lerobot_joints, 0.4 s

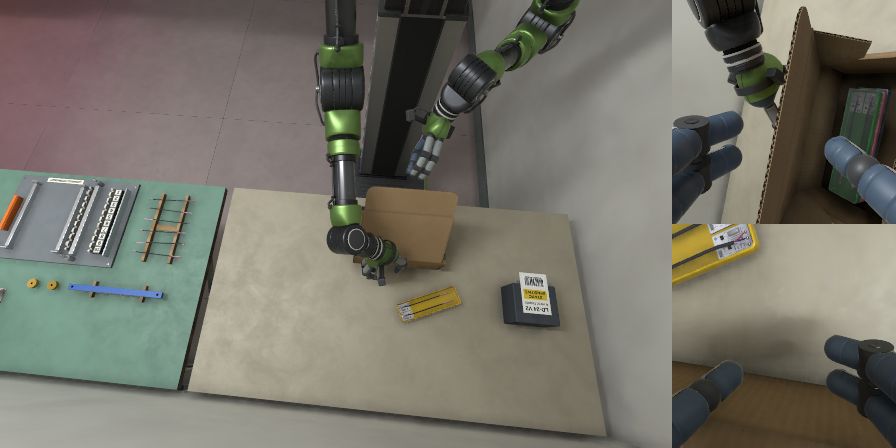R joints -7 23 47 55 -72 65, 594 -41 80, 16 22 -96, 17 -97 -19, 50, tips 0 -34 145, 12 33 146, -12 33 146. L joints -40 -24 131 7 -87 31, 378 -2 289, 76 -33 -55, -61 -11 -78, 50, tips 0 34 146, 12 -33 146, -12 -33 147. Torso joints 798. Base. Camera 803 -155 995, -35 -4 -94, -9 100 -1
{"right_j1.pos": -7.2, "right_j2.pos": 23.4, "right_j3.pos": 47.3, "right_j4.pos": 55.2, "right_j5.pos": -72.3, "right_j6.pos": 65.0, "right_grip.pos": 39, "right_thumb_x.pos": 0.0, "right_thumb_y.pos": -34.0, "right_thumb_z.pos": 145.4, "right_index_x.pos": 11.5, "right_index_y.pos": 32.5, "right_index_z.pos": 146.3, "right_middle_x.pos": -11.5, "right_middle_y.pos": 33.2, "right_middle_z.pos": 146.2, "left_j1.pos": -40.2, "left_j2.pos": -23.9, "left_j3.pos": 131.4, "left_j4.pos": 6.9, "left_j5.pos": -86.6, "left_j6.pos": 31.2, "left_grip.pos": 39, "left_thumb_x.pos": 0.0, "left_thumb_y.pos": 33.9, "left_thumb_z.pos": 145.6, "left_index_x.pos": 11.5, "left_index_y.pos": -32.7, "left_index_z.pos": 146.2, "left_middle_x.pos": -11.5, "left_middle_y.pos": -33.0, "left_middle_z.pos": 146.7, "t1.pos": 797.8, "forward.pos": 0.0, "left.pos": 0.0, "turn_left.pos": 0.0}

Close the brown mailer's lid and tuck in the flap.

{"right_j1.pos": -7.1, "right_j2.pos": 23.3, "right_j3.pos": 47.5, "right_j4.pos": 55.2, "right_j5.pos": -72.4, "right_j6.pos": 65.0, "right_grip.pos": 40, "right_thumb_x.pos": 0.0, "right_thumb_y.pos": -34.0, "right_thumb_z.pos": 145.4, "right_index_x.pos": 11.5, "right_index_y.pos": 32.6, "right_index_z.pos": 146.3, "right_middle_x.pos": -11.5, "right_middle_y.pos": 33.0, "right_middle_z.pos": 146.2, "left_j1.pos": -55.5, "left_j2.pos": -12.7, "left_j3.pos": 123.9, "left_j4.pos": -14.9, "left_j5.pos": -100.0, "left_j6.pos": 51.1, "left_grip.pos": 40, "left_thumb_x.pos": 0.0, "left_thumb_y.pos": 34.1, "left_thumb_z.pos": 145.9, "left_index_x.pos": 11.5, "left_index_y.pos": -33.6, "left_index_z.pos": 146.0, "left_middle_x.pos": -11.5, "left_middle_y.pos": -33.2, "left_middle_z.pos": 146.1, "t1.pos": 797.9, "forward.pos": 0.0, "left.pos": 0.0, "turn_left.pos": 0.0}
